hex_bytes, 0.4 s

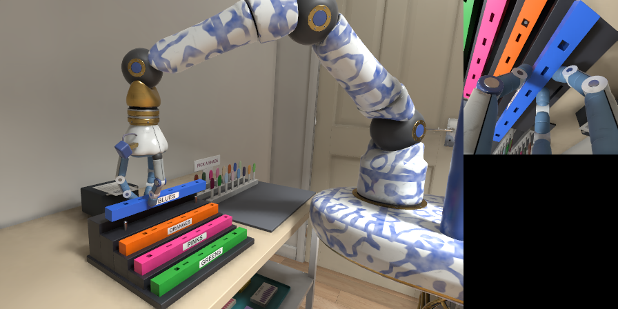R -174 191 555, -2 100 5, -82 -4 57, 25, tips 0 -20 151, 17 13 149, -16 13 149. Base. Camera 325, 0 18 98, 100 -3 0

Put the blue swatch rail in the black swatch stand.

81680682E7FA7FF7EEEDF800800800800800800800800800800800800
